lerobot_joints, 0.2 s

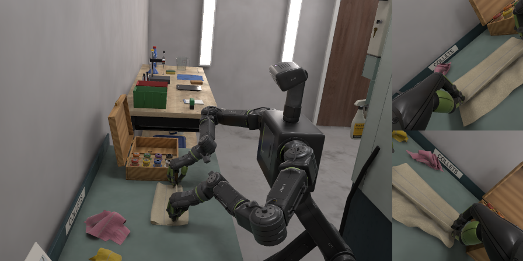R joints 78 42 -97 126 -153 78 -94, 458 -93 29, 17 2 -98, 98 13 17, 0, tips 14 38 125, 23 49 125, 6 51 126, -10 43 56, -22 42 51. L joints 68 59 -87 131 -156 64 -103, 455 163 30, 21 -9 -97, -96 15 -22, 0, tips 15 -44 124, 23 -46 124, 7 -49 126, -10 -43 56, -22 -42 51. Torso joints 397. Base. Camera 484 1286 792, -7 -93 -35, -100 5 7
{"right_j1.pos": 78.0, "right_j2.pos": 41.6, "right_j3.pos": -96.6, "right_j4.pos": 126.4, "right_j5.pos": -153.3, "right_j6.pos": 77.5, "right_j7.pos": -93.5, "right_grip.pos": 0, "right_thumb_x.pos": 13.9, "right_thumb_y.pos": 38.0, "right_thumb_z.pos": 124.8, "right_index_x.pos": 22.5, "right_index_y.pos": 48.9, "right_index_z.pos": 124.9, "right_middle_x.pos": 6.4, "right_middle_y.pos": 50.9, "right_middle_z.pos": 125.9, "right_ring_x.pos": -10.2, "right_ring_y.pos": 43.2, "right_ring_z.pos": 55.9, "right_little_x.pos": -21.9, "right_little_y.pos": 41.7, "right_little_z.pos": 50.9, "left_j1.pos": 67.7, "left_j2.pos": 59.1, "left_j3.pos": -87.0, "left_j4.pos": 130.8, "left_j5.pos": -156.5, "left_j6.pos": 64.4, "left_j7.pos": -102.7, "left_grip.pos": 0, "left_thumb_x.pos": 14.9, "left_thumb_y.pos": -43.8, "left_thumb_z.pos": 123.7, "left_index_x.pos": 23.2, "left_index_y.pos": -45.8, "left_index_z.pos": 124.2, "left_middle_x.pos": 6.7, "left_middle_y.pos": -48.6, "left_middle_z.pos": 125.9, "left_ring_x.pos": -10.0, "left_ring_y.pos": -43.1, "left_ring_z.pos": 55.7, "left_little_x.pos": -22.0, "left_little_y.pos": -42.2, "left_little_z.pos": 50.7, "t1.pos": 396.9, "forward.pos": 0.0, "left.pos": 0.0, "turn_left.pos": 0.0}

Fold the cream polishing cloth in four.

{"right_j1.pos": 77.8, "right_j2.pos": 41.7, "right_j3.pos": -96.7, "right_j4.pos": 126.6, "right_j5.pos": -153.5, "right_j6.pos": 77.5, "right_j7.pos": -93.4, "right_grip.pos": 0, "right_thumb_x.pos": 19.4, "right_thumb_y.pos": 73.0, "right_thumb_z.pos": 107.2, "right_index_x.pos": 19.1, "right_index_y.pos": 34.0, "right_index_z.pos": 117.7, "right_middle_x.pos": 4.4, "right_middle_y.pos": 33.8, "right_middle_z.pos": 116.0, "right_ring_x.pos": -10.6, "right_ring_y.pos": 42.8, "right_ring_z.pos": 55.4, "right_little_x.pos": -21.4, "right_little_y.pos": 41.5, "right_little_z.pos": 51.4, "left_j1.pos": 67.5, "left_j2.pos": 59.2, "left_j3.pos": -87.1, "left_j4.pos": 130.9, "left_j5.pos": -156.7, "left_j6.pos": 64.4, "left_j7.pos": -102.6, "left_grip.pos": 0, "left_thumb_x.pos": 19.5, "left_thumb_y.pos": -74.1, "left_thumb_z.pos": 107.9, "left_index_x.pos": 18.3, "left_index_y.pos": -32.3, "left_index_z.pos": 117.6, "left_middle_x.pos": 4.3, "left_middle_y.pos": -31.6, "left_middle_z.pos": 115.1, "left_ring_x.pos": -10.2, "left_ring_y.pos": -43.4, "left_ring_z.pos": 55.6, "left_little_x.pos": -21.7, "left_little_y.pos": -42.1, "left_little_z.pos": 50.6, "t1.pos": 396.9, "forward.pos": 0.0, "left.pos": 0.0, "turn_left.pos": 0.0}
